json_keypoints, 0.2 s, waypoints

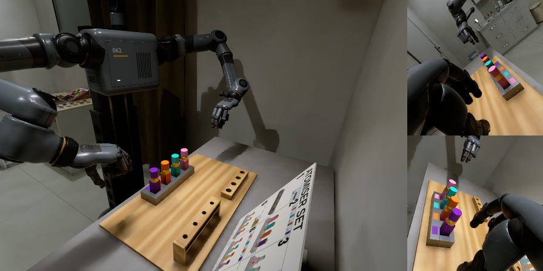R 466 -291 172, -4 29 -96, 28 92 27, 38, tips 16 9 124, 27 84 125, 6 44 75, -13 40 66. L 446 194 182, 5 -33 -94, -12 93 -34, 36, tips 17 -20 123, 26 -73 125, 6 -72 124, -13 -40 67. Camera 925 -482 493, -58 70 -40, 76 65 4
{"right": {"points": [471.0, -325.6, 286.9, 458.0, -318.0, 164.3, 474.3, -264.2, 179.8], "thumb": [16.4, 8.9, 123.9], "index": [26.9, 83.8, 125.3], "middle": [5.6, 43.5, 74.7], "ring": [-13.1, 40.2, 66.2]}, "left": {"points": [439.7, 234.6, 295.1, 442.3, 220.4, 172.8, 448.8, 168.5, 191.6], "thumb": [16.9, -20.3, 123.2], "index": [25.9, -72.7, 124.8], "middle": [5.6, -72.2, 124.1], "ring": [-13.1, -40.2, 66.5]}}

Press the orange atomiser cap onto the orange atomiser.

{"right": {"points": [470.5, -377.7, 290.8, 467.1, -365.4, 167.9, 473.3, -310.6, 187.1], "thumb": [16.6, 9.0, 123.9], "index": [26.8, 84.1, 125.3], "middle": [5.6, 43.6, 74.6], "ring": [-13.4, 40.9, 65.6]}, "left": {"points": [439.9, 234.6, 295.0, 442.5, 220.3, 172.7, 449.0, 168.7, 191.3], "thumb": [17.0, -20.3, 123.2], "index": [25.7, -72.6, 124.7], "middle": [5.6, -71.5, 124.3], "ring": [-13.2, -40.2, 66.6]}}
